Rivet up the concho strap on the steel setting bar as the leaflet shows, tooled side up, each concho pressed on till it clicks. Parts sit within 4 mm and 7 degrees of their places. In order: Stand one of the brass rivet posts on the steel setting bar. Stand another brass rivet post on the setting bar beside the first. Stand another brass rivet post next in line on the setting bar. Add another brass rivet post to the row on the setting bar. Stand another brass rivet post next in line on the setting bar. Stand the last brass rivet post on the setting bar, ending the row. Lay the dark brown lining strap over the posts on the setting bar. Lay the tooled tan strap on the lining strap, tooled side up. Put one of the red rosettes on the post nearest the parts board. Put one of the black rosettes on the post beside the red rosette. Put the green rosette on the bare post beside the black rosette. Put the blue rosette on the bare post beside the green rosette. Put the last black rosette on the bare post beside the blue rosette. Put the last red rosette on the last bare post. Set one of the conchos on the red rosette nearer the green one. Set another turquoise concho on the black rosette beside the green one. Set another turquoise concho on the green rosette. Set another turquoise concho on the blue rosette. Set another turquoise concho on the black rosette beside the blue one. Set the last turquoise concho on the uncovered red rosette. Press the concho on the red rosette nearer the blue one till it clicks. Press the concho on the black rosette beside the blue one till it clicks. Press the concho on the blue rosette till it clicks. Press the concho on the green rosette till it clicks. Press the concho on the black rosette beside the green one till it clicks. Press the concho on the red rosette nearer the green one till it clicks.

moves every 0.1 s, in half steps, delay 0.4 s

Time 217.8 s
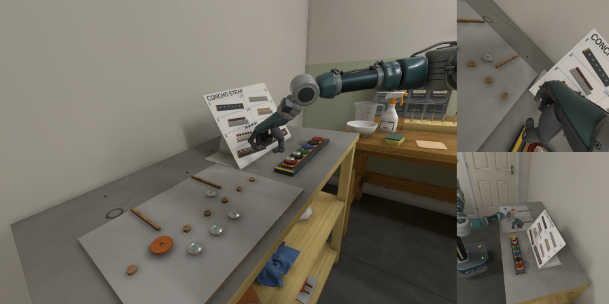C521 R525568410500600499412501548024t517519606i517574608m506543574r490540566l479539560e628510382

R407496438500482500500
R409496438502482500500
R411496437502482502500
R411502439500486502500
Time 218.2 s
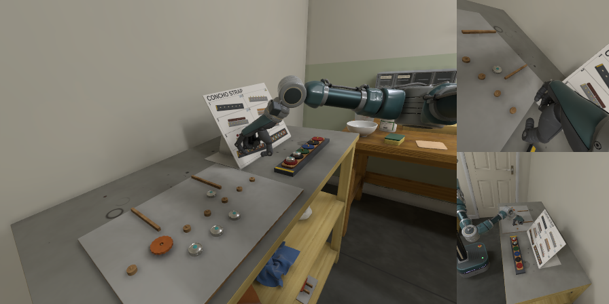C521 R513568403501600499409501541024t517519606i517574608m506543574r490540566l479539560e617533382

R413514441500492500500
R429528451
R458546469
R484550486500500502500
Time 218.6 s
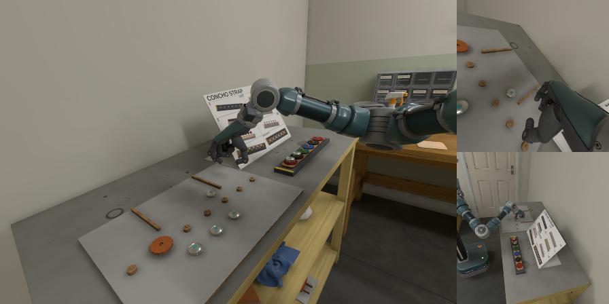C521 R493568391501600500404501529024t517519606i517574608m506543574r490540566l479539560e596545382

R499544494
R502530498
R500518498
R500510498
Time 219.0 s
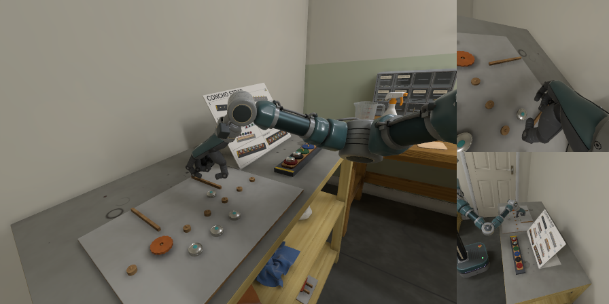C521 R481576382502600499404502527024t517519606i517574608m506543574r490540566l479539560e581551378

R502506498
R502502498
hold
hold
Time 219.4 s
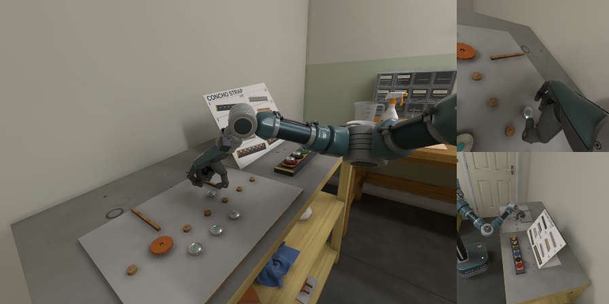C521 R481581382501600499404501527024t517519606i517574608m506543574r490540566l479539560e583553376

hold
hold
hold
R502498500
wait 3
R504510499
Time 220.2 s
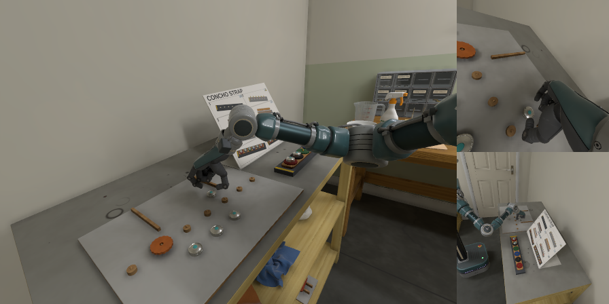C521 R481582382501600499404501527024t517519606i517574608m506543574r490540566l479539560e583554376

R504522501
R504528501
R502526498
R501518496
R499510496
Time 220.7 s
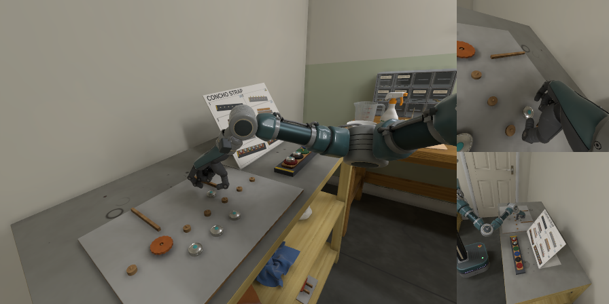C521 R481583383501600499404501527024t517519606i517574608m506543574r490540566l479539560e583554376

R502504498
R502502498
R502502498
hold
